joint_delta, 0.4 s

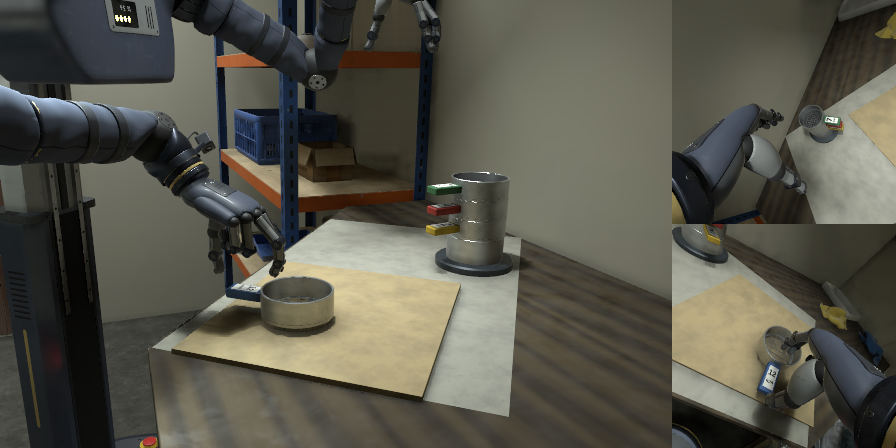R joints 39 46 -93 128 -7 -79 95, 378 -120 78, 12 6 -99, 99 0 12, 76, tips 15 1 124, 24 92 125, 7 93 125, -10 40 66, -21 39 59. L joints 49 40 -17 122 47 -115 35, 504 262 397, 0 0 -100, -100 0 0, 96, tips 15 12 123, 21 -106 124, 4 -106 125, -13 -107 122, -28 -104 102. Torso joints 825. Camera 741 -796 348, -31 91 -26, 95 32 1

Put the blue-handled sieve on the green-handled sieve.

R482487479447465536528501t500500500i500500500m500500500r500500500l500500499 L502500500500501499500500
